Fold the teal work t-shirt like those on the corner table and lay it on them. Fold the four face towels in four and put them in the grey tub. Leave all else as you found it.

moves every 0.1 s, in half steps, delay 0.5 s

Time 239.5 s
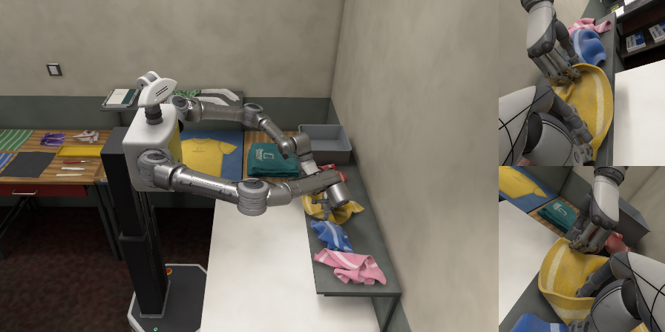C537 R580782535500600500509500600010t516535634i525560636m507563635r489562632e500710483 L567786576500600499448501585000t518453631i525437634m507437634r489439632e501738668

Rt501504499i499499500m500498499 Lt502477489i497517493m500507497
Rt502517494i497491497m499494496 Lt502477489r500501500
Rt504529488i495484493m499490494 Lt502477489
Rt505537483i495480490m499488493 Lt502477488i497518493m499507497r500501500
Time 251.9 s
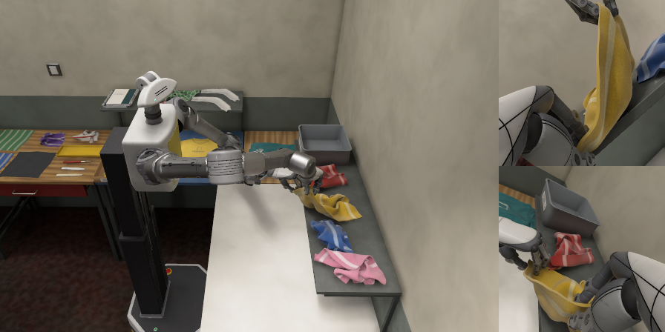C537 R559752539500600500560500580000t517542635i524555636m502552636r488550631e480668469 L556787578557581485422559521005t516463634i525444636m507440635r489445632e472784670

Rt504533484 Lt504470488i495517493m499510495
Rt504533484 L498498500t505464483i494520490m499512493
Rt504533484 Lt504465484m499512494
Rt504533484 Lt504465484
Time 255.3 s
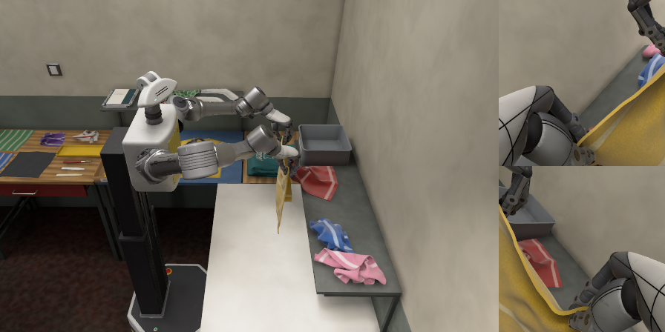C537 R537731543508600503592491537000t517542635i524555636m502552636r488550631e461656460 L537732598516599494408517534000t517459635i525447635m509444637r489449632e495736683

Rt504533484 Lt504466484
Rt504533484 Lt504466484
Rt504533484 Lt504466484
Rt504533484 Lt504466484
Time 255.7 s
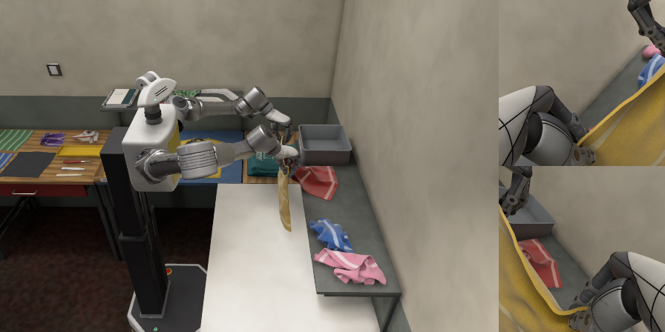C537 R537730543508600503592491537000t517542635i524555636m502552636r488550631e461656460 L537732598516598494408517534000t517459635i525447635m509444636r489449632e495736683

Rt504533484 Lt504466484
Rt504533484 Lt504466484
Rt504533484 Lt504466484
Rt504533484 Lt504466484
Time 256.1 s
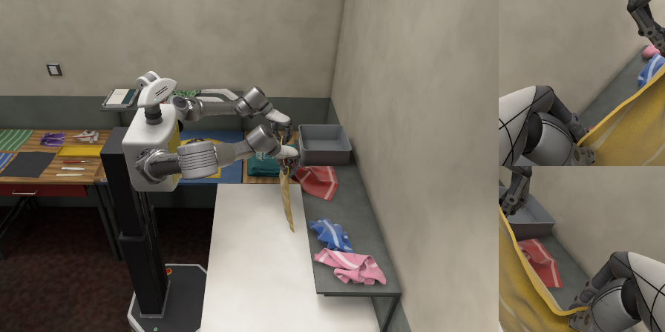C537 R537730543508600503592491537000t517542635i524555636m502552636r488550631e461656460 L537732598516598494408517534000t517459635i525447635m509444636r489449632e495736683

Rt504533484 Lt504466484
Rt504533484 Lt504466484
Rt504533484 Lt504466484
Rt504533484 Lt504466484
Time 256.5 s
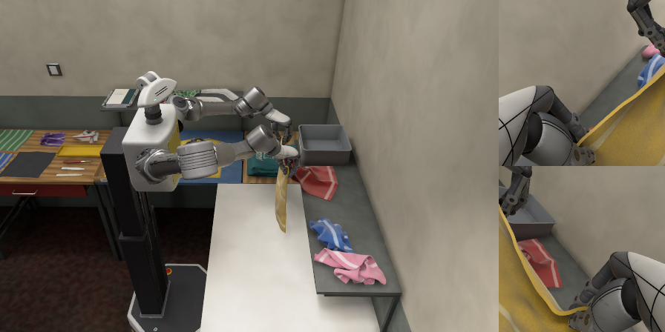C537 R537730543508600503592491537000t517542635i524555636m502552636r488550631e461656460 L537732598516598494408517534000t517459635i525447635m509444636r489449632e495736683

Rt504533484 Lt504466484
Rt504533484 Lt504466484
Rt504533484 Lt504466484
Rt504533484 Lt504466484
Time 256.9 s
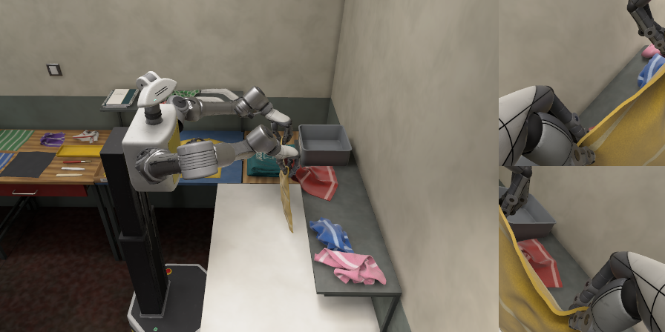C537 R537730543508600503592491537000t517542635i524555636m502552636r488550631e461656460 L537732598516598494408517534000t517459635i525447635m509444636r489449632e495736683

Rt504533484 Lt504466484
Rt504533484 Lt504466484
Rt504533484 Lt504466484
Rt504533484 Lt504466484
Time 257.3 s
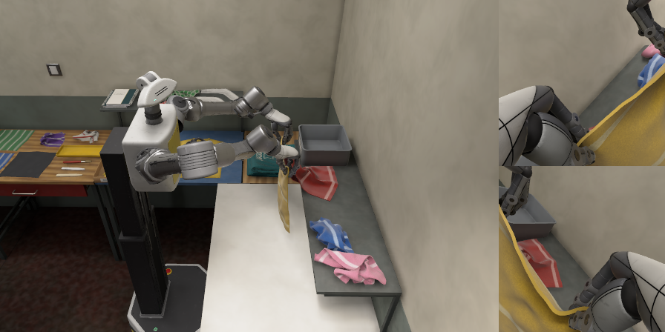C537 R537730543508600503592491537000t517542635i524555636m502552636r488550631e461656460 L537732598516598494408517534000t517459635i525447635m509444636r489449632e495736683

Rt504533484 Lt504466484
Rt504533484 Lt504466484
Rt504533484 Lt504466484
Rt504533484 Lt504466484
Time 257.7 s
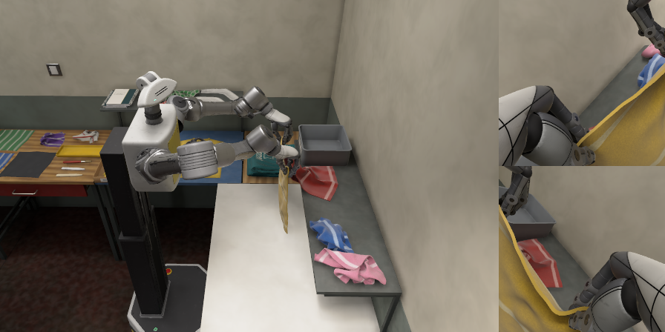C537 R537730543508600503592491537000t517542635i524555636m502552636r488550631e461656460 L537732598516598494408517534000t517459635i525447635m509444636r489449632e495736683

Rt504533484 Lt504466484
Rt504533484 Lt504466484
Rt504533484 Lt504466484
Rt504533484 Lt504466484
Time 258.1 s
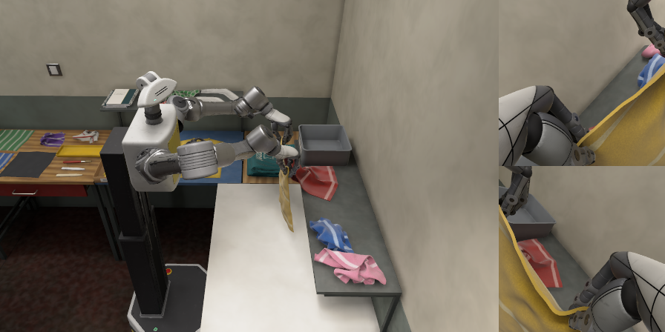C537 R537730543508600503592491537000t517542635i524555636m502552636r488550631e461656460 L537732598516598494408517534000t517459635i525447635m509444636r489449632e495736683

Rt504533484 Lt504466484
Rt504533484 Lt504466484
Rt504533484 Lt504466484
Rt504533484 Lt504466484
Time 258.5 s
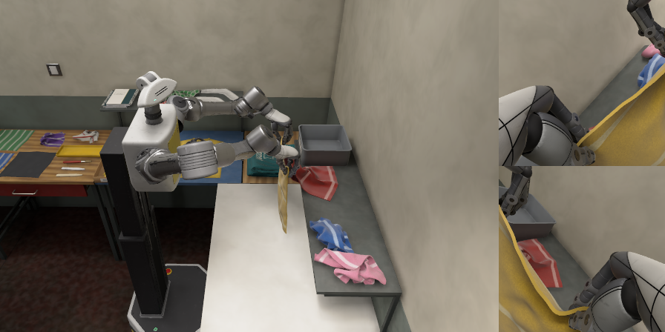C537 R537730543508600503592491537000t517542635i524555636m502552636r488550631e461656460 L537732598516598494408517534000t517459635i525447635m509444636r489449632e495736683

Rt504533484 Lt504466484
Rt504533484 Lt504466484
Rt504533484 Lt504466484
Rt504533484 Lt504466484
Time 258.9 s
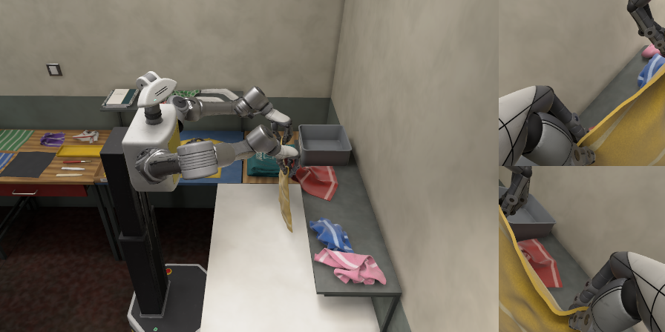C537 R537730543508600503592491537000t517542635i524555636m502552636r488550631e461656460 L537732598516598494408517534000t517459635i525447635m509444636r489449632e495736683

Rt504533484 Lt504466484
Rt504533484 Lt504466484
Rt504533484 Lt504466484
Rt504533484 Lt504466484
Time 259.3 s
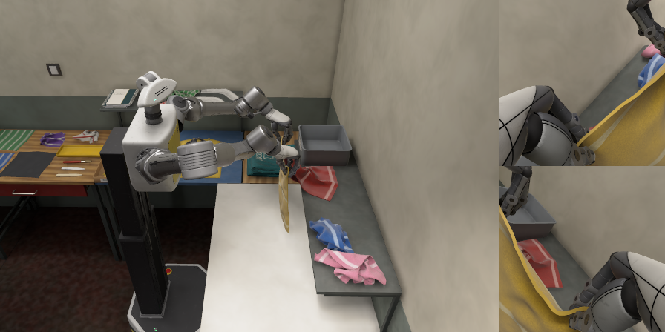C537 R537730543508600503592491537000t517542635i524555636m502552636r488550631e461656460 L537732598516598494408517534000t517459635i525447635m509444636r489449632e495736683

Rt504533484 Lt504466484
Rt504533484 Lt504466484
Rt504533484 Lt504466484
Rt504533484 Lt504466484
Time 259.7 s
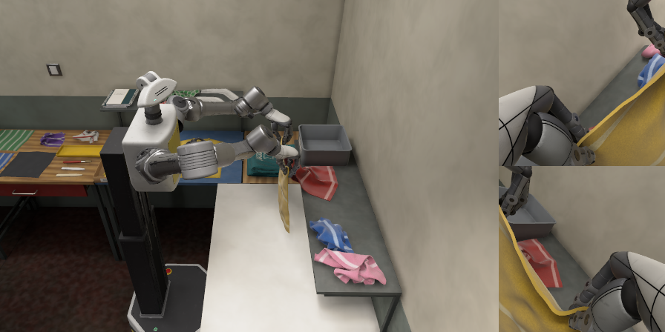C537 R537730543508600503592491537000t517542635i524555636m502552636r488550631e461656460 L537732598516598494408517534000t517459635i525447635m509444636r489449632e495736683

Rt504533484 Lt504466484
Rt504533484 Lt504466484
Rt504533484 Lt504466484
Rt504533484 Lt504466484
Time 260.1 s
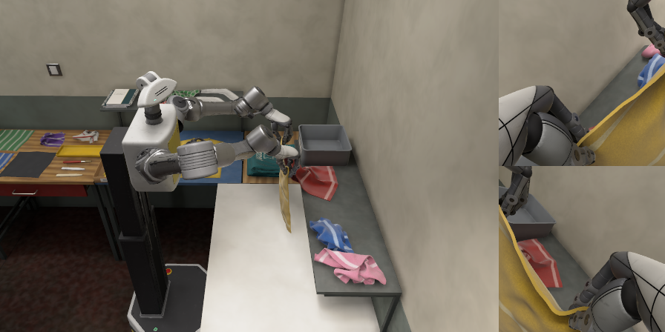C537 R537730543508600503592491537000t517542635i524555636m502552636r488550631e461656460 L537732598516598494408517534000t517459635i525447635m509444636r489449632e495736683

Rt504533484 Lt504466484
Rt504533484 Lt504466484
Rt504533484 Lt504466484
Rt504533484 Lt504466484
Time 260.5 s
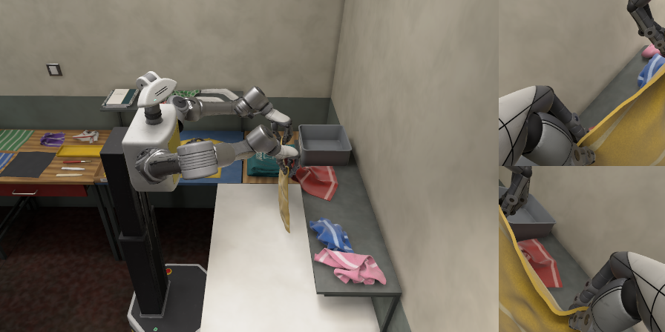C537 R537730543508600503592491537000t517542635i524555636m502552636r488550631e461656460 L537732598516598494408517534000t517459635i525447635m509444636r489449632e495736683

Rt504533484 Lt504466484
Rt504533484 Lt504466484
Rt504533484 Lt504466484
Rt504533484 Lt504466484
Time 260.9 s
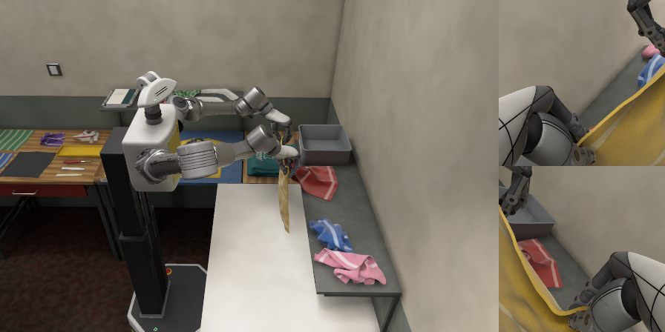C537 R537730543508600503592491537000t517542635i524555636m502552636r488550631e461656460 L537732598516598494408517534000t517459635i525447635m509444636r489449632e495736683

Rt504533484 Lt504466484
Rt504533484 Lt504466484
Rt504533484 Lt504466484
Rt504533484 Lt504466484
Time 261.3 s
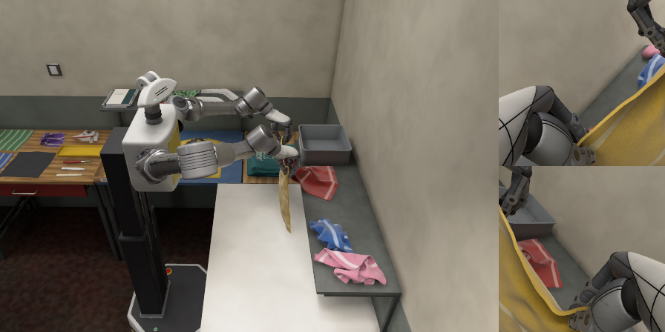C537 R537730543508600503592491537000t517542635i524555636m502552636r488550631e461656460 L537732598516598494408517534000t517459635i525447635m509444636r489449632e495736683

Rt504533484 Lt504466484
Rt504533484 Lt504466484
Rt504533484 Lt504466484
R509504491500508500500t504533484 L516502493500502500500t504466484
